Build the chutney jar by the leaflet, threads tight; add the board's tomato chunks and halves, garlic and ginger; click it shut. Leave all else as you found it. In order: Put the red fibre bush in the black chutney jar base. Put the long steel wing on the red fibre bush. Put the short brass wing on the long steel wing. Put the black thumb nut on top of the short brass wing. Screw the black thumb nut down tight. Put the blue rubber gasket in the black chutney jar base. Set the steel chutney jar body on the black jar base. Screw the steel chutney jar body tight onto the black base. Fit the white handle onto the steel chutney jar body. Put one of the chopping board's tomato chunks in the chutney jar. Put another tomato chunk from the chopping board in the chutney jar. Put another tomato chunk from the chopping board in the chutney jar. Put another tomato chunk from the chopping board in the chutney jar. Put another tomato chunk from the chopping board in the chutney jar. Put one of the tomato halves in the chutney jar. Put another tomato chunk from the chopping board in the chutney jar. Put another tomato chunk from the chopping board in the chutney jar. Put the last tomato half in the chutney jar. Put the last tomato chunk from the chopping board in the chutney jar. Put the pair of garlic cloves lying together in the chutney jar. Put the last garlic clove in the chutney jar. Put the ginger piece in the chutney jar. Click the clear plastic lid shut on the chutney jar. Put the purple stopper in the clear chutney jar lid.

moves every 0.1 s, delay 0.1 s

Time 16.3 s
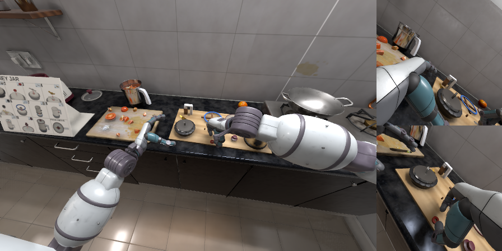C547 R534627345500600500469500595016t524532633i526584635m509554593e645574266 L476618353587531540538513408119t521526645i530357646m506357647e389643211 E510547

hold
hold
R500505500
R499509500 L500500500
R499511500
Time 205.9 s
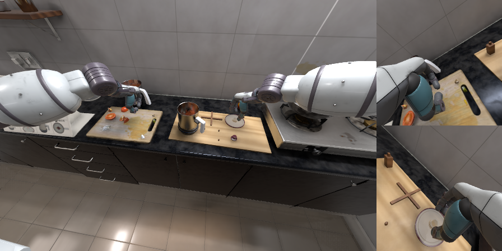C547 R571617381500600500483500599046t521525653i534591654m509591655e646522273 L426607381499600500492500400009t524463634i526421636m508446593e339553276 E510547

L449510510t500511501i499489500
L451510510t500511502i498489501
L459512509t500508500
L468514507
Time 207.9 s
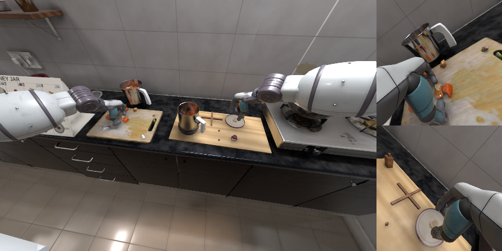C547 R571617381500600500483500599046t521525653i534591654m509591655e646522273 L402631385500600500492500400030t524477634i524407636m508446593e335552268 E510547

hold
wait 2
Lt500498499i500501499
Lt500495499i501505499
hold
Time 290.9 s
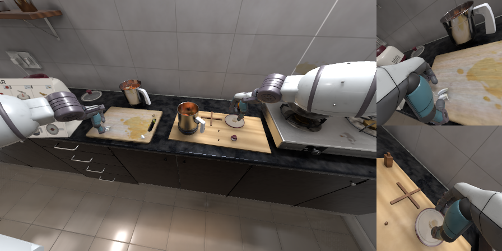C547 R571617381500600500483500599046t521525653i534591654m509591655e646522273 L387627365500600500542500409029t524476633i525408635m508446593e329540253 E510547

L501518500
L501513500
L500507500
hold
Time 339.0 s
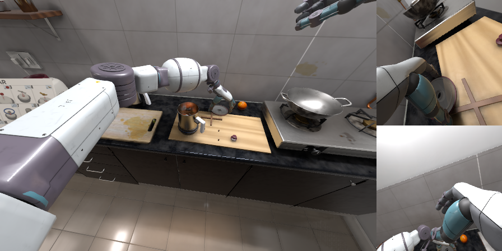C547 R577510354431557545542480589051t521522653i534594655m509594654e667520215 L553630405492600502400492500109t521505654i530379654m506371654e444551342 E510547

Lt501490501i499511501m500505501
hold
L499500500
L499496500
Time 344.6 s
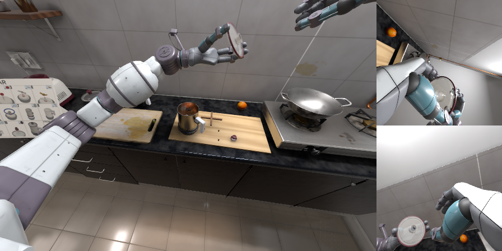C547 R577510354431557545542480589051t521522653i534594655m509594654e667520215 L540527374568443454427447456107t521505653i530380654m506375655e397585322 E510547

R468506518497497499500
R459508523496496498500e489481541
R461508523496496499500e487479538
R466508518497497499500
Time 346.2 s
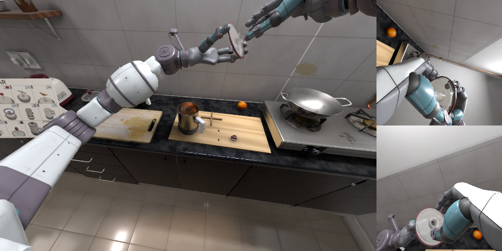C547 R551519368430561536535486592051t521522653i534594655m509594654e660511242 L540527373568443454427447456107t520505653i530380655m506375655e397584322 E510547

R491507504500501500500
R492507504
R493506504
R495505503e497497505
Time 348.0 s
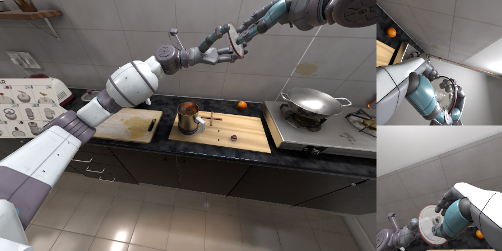C547 R547523370430561537536486592030t521533653i534582655m509584654e658510246 L540527374568443454427447456107t521505653i530380655m506375655e397584322 E510547

Rt500499500i500495500m500496500
Ri500495500m500496500
Ri500495500m500496500
Ri500494500m500496500
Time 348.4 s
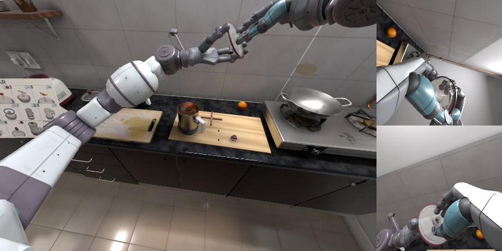C547 R547523370430561537536486592026t521531654i534577655m509579654e658510246 L540527373568443454427447456107t522505653i530381654m506375655e397584322 E510547

Ri500500499m500496501
Ri500501499m500495500
Rt500503500i500497500m500500499
Rt501512498i499493499m500497498
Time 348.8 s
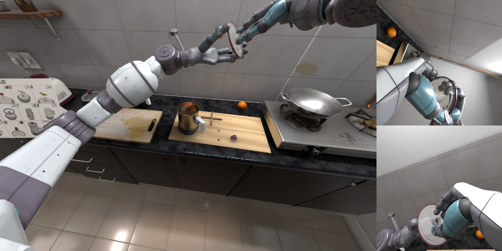C547 R547523370430561537536486592025t521531654i534576655m509576655e658510246 L540527373568443454427447456107t522506653i530381654m506375655e397584322 E510547

Rt501517496i499490498m500495497
Rt501518495i498491497m500493497
Rt502518495i498490497m499492497
hold
Ri498489496
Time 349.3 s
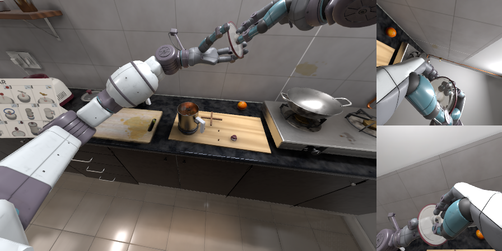C547 R547523370430561537536486592021t521534653i534574655m509576654e658510246 L540527373568443454427447456107t522506653i530381654m506375655e397584322 E510547

Rt502518495
Rt501509498i499495498m500496498
Rt500501500i500501500m500501500
Rt500499500
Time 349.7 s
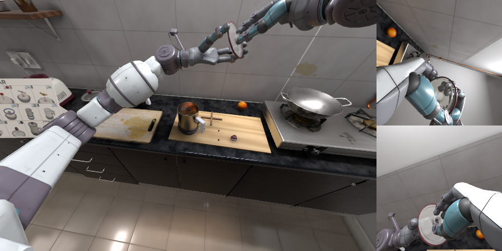C547 R547523370430561537536486592022t521533653i534575655m509576654e658510246 L540527373568443454427447456107t522506653i530381654m506375655e397584322 E510547

Ri500501500m500501500
Ri500501500m500501500
Rt500499500i500501500m500501500
Ri500502500m500502500
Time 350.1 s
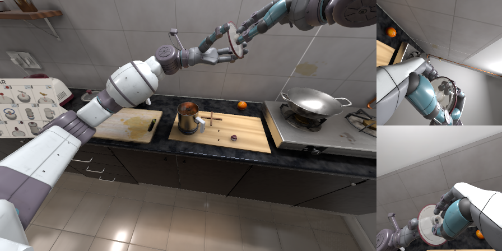C547 R547523370430561537536486592025t521531653i534576655m509578654e658510246 L540527373568443454427447456107t522506653i530381654m506375655e397584322 E510547

hold
hold
R499501500
Rt500501500i499503500m500501500
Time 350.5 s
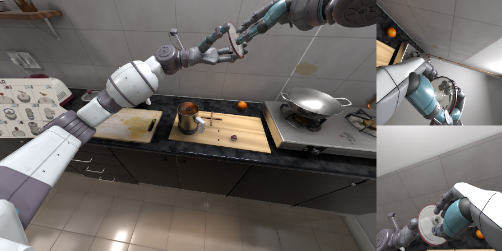C547 R546523370430561537536486592028t521531653i534578655m509579654e658510246 L540527373568443454427447456107t522506653i530381654m506375655e397584322 E510547

R499501501t500502500i499504500m500502500 Lt500489502
R499501501t500503500
Rt500503500
Rt501504500
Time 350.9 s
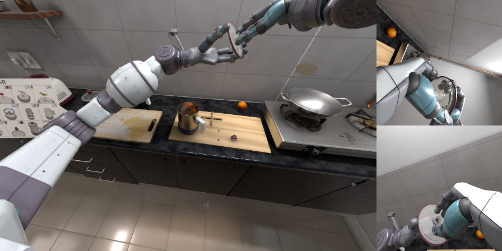C547 R546523370430561537536486592028t521533654i533582655m509581654e658510247 L540527374568443454427447456107t522505654i530380654m506375655e397584322 E510547

hold
Rt501504499
Rt500502499i500495499m500497500
Ri500494499m500496500
Rt500501500i500494500m500496500
Ri500501500m500495500
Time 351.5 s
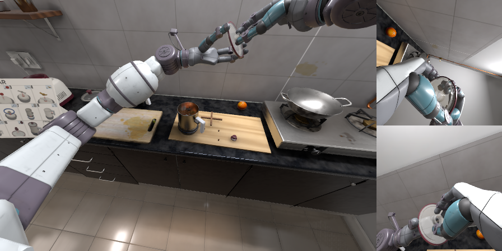C547 R546523370430561537536486592025t521532653i534578655m509578654e658510247 L540527374568443454427447456107t521505654i530380654m506375655e397584322 E510547

Rt501505499i500499499m500499499
Rt502515497i499495498m500496498
Rt502523494i499491497m500493496
Rt502518495i499493498m500493497
Rt502518495i499492498m500492497
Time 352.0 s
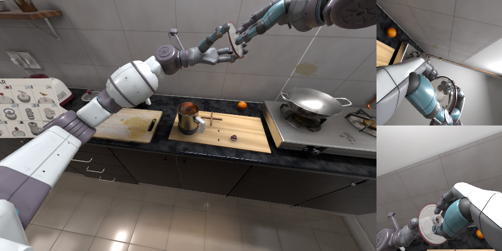C547 R546523370430561537536486592022t521535653i534577654m509578654e658510247 L540527374568443454427447456107t521505654i530380654m506375655e397584322 E510547

Rt502520495i498491498m500491497
Rt502522493i498489497m499490496
Rt502523493
Rm499490496
Rt503523493 Lt500495501i500505501
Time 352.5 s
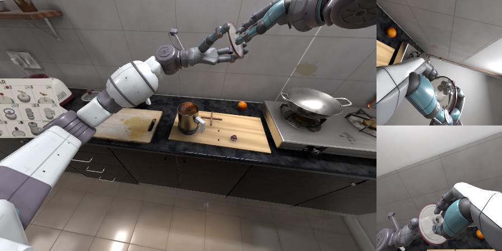C547 R546523370430561537536486592022t521535653i533577654m508577654e658510247 L540527374568443454427447457109t522506653i530379654m506375655e397584322 E510547

Lt500501500i500501500
Li500499500m500499500
Lt500501500
Li500499500m500498500
Lt500501500m500498500
Lt500504499i500496500m500495498
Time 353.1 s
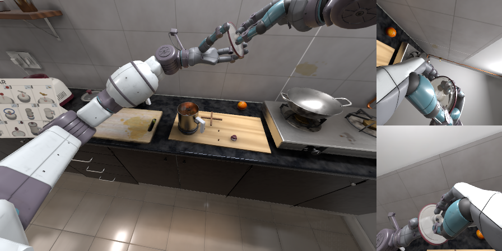C547 R546523370430561537536486592022t521535653i533577654m508577654e658510247 L540527373568443454427447456112t522508653i530377654m506373655e397584322 E510547

Lt500508497i500489498m500491496
Lt500510496i500487496m500489495
Li500492497m500493497
Lt500505498m500498499
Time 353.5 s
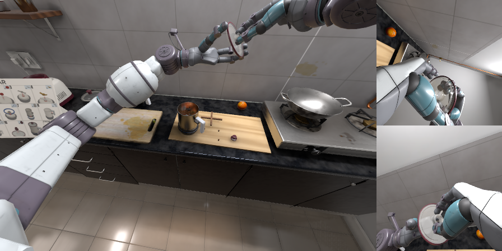C547 R546523370430561537536486592021t521535653i533577654m508577654e658510247 L540527373568443454427447456119t522516650i530365651m506362650e397584322 E510547

Lm500501501
Lm500502501
Li500501500m500502501
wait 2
R503497498 L490500504
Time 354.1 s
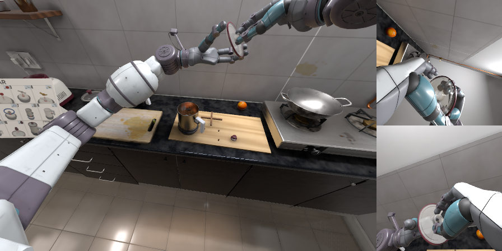C547 R546523370430561537536486592021t521535653i533577654m508577654e658510247 L540527373568443454427447457119t522519649i530366651m506364652e397584322 E510547

R506494496 L479500509
R508493495 L473500512
R508493496 L474500510501500500500e494509492
R508495497 L480501502506499503500e492505493
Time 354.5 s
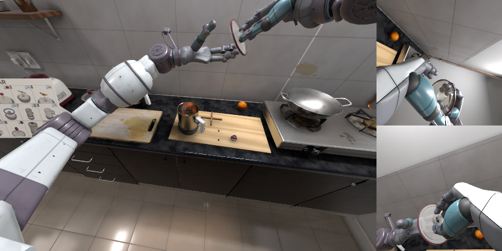C547 R550520369430561537536485592021t521535653i533577654m508577654e659510244 L529527378569445453428447455119t522519649i530366651m506364652e393586320 E510547

R507496497499499499500 L485502495512498506500e486494495
R505499498499498496500 L486502490516498508500
R503500498498497493500 L485503488517499509500
R501503499498495491500 L483505489518499510500
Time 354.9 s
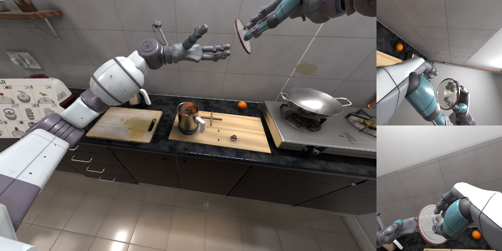C547 R551520368433566534533485593021t521535653i533577654m508577654e659509242 L524529374575462446434451443119t522519649i530366651m506364652e386582318 E510547

R500505501498495490500 L482506490519499511500
R500507502497495490500 L481508491520499512500
R500507501497495490500e496491505 L479509492520499512500
R500506500498495490500e495490505 L477512492520500513500
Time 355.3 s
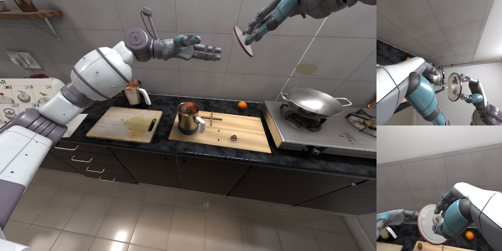C547 R552524367442577526523485596021t521535653i533577654m508577654e657506245 L515535369580495441444460428119t522519649i530366651m506364652e377574314 E510547

R497507500498495490500e493489508 L475513492520500514500
R490512500497495489500 L473514493521501515500
R483518501497494488500t501523493 L471517495521501515500
R473524502497494488500 L468519497520501516500
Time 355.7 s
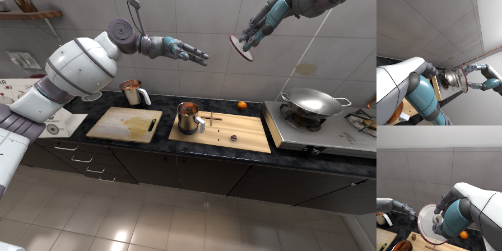C547 R549529367452585519514486598021t521535653i533577654m508577654e654502250 L505542367578525443450471419119t522519649i530366651m506364652e367567309 E510547

R466527502497494487500 L466521498520501517500e477480484
R463527501497494487500e475484533 L465521498520502517500e478481483
R463527500497493487500e473483533 L463522499519502517500e479484482
R463527500497493486500e471485534 L462523499518502518500
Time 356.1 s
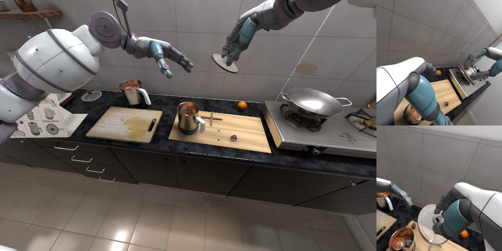C547 R533543368469595510500489599021t521535653i533577654m508577654e644496264 L488554367565562456454486412119t522519649i530366651m506364652e358560302 E510547

R463528501497493486500e467487536 L461523500517502519500
R463529501497494487500e465487535 L461523500516503519500
R464529501497494487500e463488534 L460523501516503518500
R464528501497493487500e461489533 L460521501515502518500
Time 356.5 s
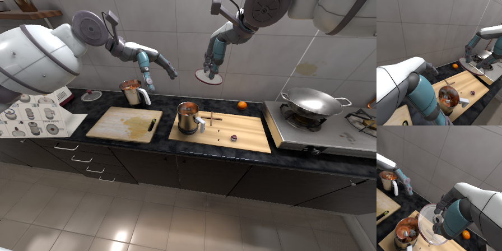C547 R520553368485599504491494599021t521535653i533577654m508577654e629491279 L472564368547583469453494412119t522519649i530366651m506364652e350555293 E510547

R465530500497493487500e460492532 L459520501514502518500
R470530500498495490500e466499528 L460518501513502517500
R477530501499497494500e474503522 L462517501511502517500
R483530502e483508517 L464515500510502516500
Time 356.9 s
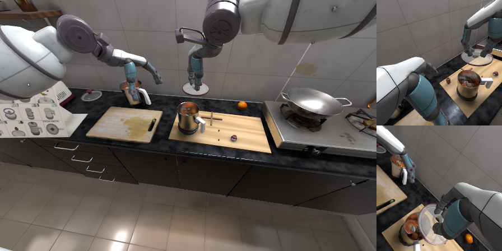C547 R508566368500600500483500598021t521535653i533577654m508577654e615489291 L454572369524596486452499412119t522519649i530366651m506364652e343550284 E510547

R487530502e487511515 L466512499510502516500
R488531501e489514514 L467511499509501515500
R489529501e490514513 L470509500507501513500
R492528500e492514511 L481506500504501509500
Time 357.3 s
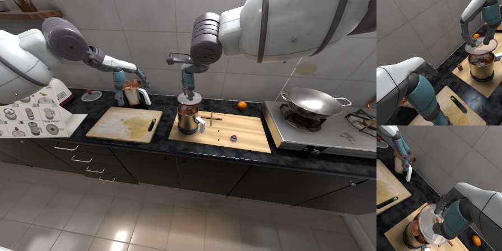C547 R502579369500600500482500598021t521535653i533577654m508577654e610495298 L439577370503600498450500413119t522519649i530366651m506364652e338547277 E510547

R495520501 L492501500
R499513500
R500504500
hold
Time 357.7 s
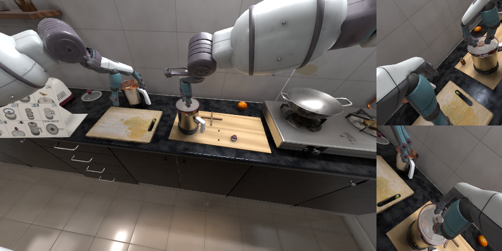C547 R501585369500600500483500598021t521535653i533577654m508577654e609498299 L437578370500600500450500414119t522519649i530366651m506364652e338547275 E510547

R500500500 L501500500
hold
hold
L500500500
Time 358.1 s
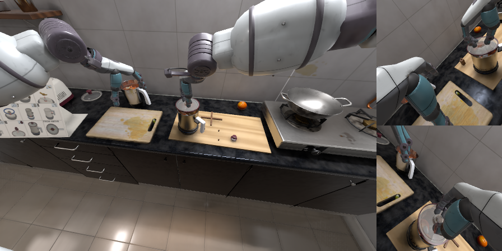C547 R501585369500600500482500598021t521535653i533577654m508577654e609498299 L437578370500600500450500414119t522519649i530366651m506364652e338547276 E510547

hold
R501502499
R502506497
R502508497500500501500
R502506499
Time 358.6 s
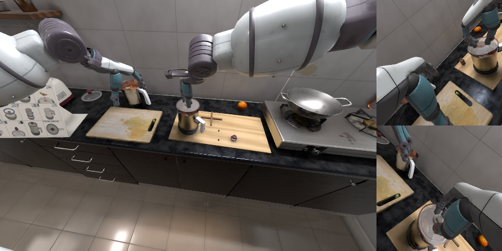C547 R502587369500600500482500598021t521535653i533577654m508577654e610499300 L437578370500600500450500414119t522519649i530366651m506364652e338547276 E510547

R501505500
R500504500
R500503500
hold
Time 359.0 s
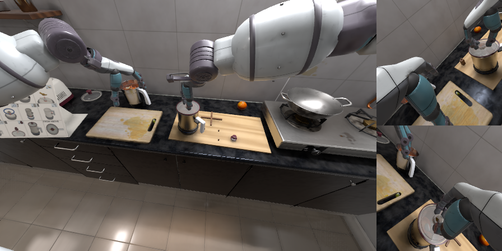C547 R502589369499600500482500598021t520535653i533577654m508577654e610501300 L437578370500600500450500414119t522519649i530366651m506364652e338547276 E510547

R500501500t503522493i498488496
hold
hold
hold
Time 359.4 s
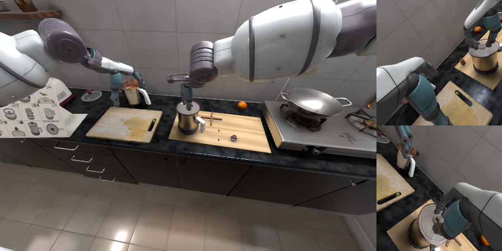C547 R502589369499600500482500598021t521535653i533577654m508577654e610501300 L437578370500600500450500414119t522519649i530366651m506364652e338547276 E510547

R500503500
R500506500
R500509500e497501502
R500511500e498502502
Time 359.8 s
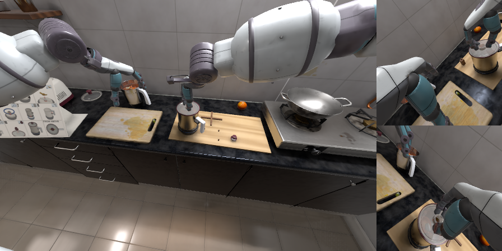C547 R502590369499600500482499598021t521535653i533577654m508577654e610501300 L437578370500600500450500414119t522519649i530366651m506364652e338547276 E510547

R500514500
R500516500t503523493i499489496
R500517500
R500516500
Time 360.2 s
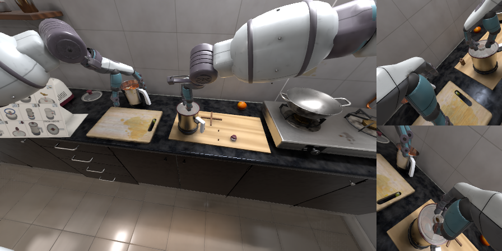C547 R502591370499600500483500598021t521535652i534577654m508577654e609502301 L437578370500600500450500414119t522519649i530366651m506364652e338547277 E510547

R500512500
R500507500
R500502500
R500497499
